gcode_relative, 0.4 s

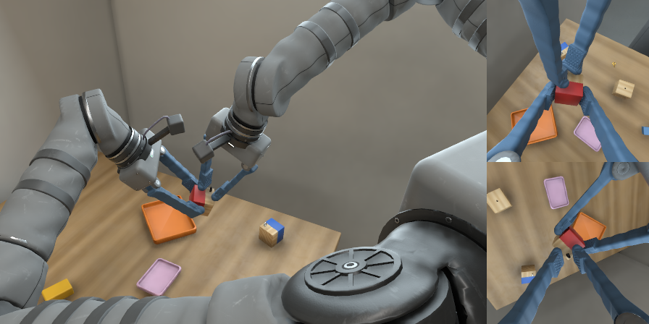R 484 121 191, 34 18 -92, 82 43 38, 16. L 498 153 167, -15 -60 -78, -84 50 -22, 38. Camera -35 401 672, 68 -45 -58, -54 -84 3

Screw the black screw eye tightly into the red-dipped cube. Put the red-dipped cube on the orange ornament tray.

T1 G91 G1 X0.1 Y0.4 Z0.1 A0.1 B0.2 C0.2 S0.0
T2 G91 G1 X0.0 Y0.0 Z0.0 A0.0 B0.0 C0.0 S0.4
